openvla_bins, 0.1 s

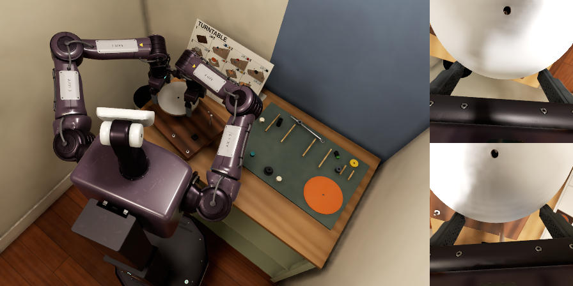R -84 -168 1363, -5 48 88, 38 -80 46, 110. L -228 -223 1382, -6 47 88, -37 81 -45, 110. Base. Camera 1293, 6 -47 -88

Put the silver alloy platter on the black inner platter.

127 128 128 128 128 128 255 127 128 128 128 128 128 255 128 128 128
